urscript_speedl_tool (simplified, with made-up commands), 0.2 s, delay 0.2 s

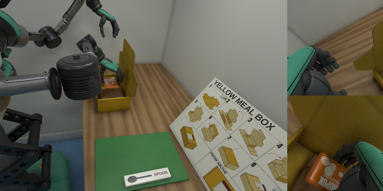R -114 440 721, 0 100 -1, 95 0 33, 65, tips 14 6 125, 21 86 125, 4 86 125, -12 87 122, -28 82 109. L -159 277 937, 7 98 -20, -95 0 -32, 45, tips 15 -16 124, 21 -77 125, 4 -77 125, -13 -77 122, -27 -79 109. Base. Camera 1350, 8 58 81, 99 -13 0

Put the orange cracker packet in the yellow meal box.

right: speedl(in_tool([0.003, -0.009, 0.122, 0.00, 0.00, 0.00]), a=5)
right: rq_move(121)
right: set_thumb([0.000, 0.000, 0.000])
right: set_index([0.000, 0.000, 0.000])
right: set_middle([0.000, 0.000, 0.000])
right: set_ring([0.000, 0.000, 0.000])
right: set_little([0.000, 0.000, 0.000])
left: speedl(in_tool([0.000, 0.000, 0.000, 0.00, 0.00, 0.00]), a=5)
left: rq_move(136)
left: set_thumb([0.000, 0.000, 0.000])
left: set_index([0.000, 0.000, 0.000])
left: set_middle([0.000, 0.000, 0.000])
left: set_ring([0.000, 0.000, 0.000])
left: set_little([0.000, 0.000, 0.000])
set_base([0.000, 0.000, 0.00])
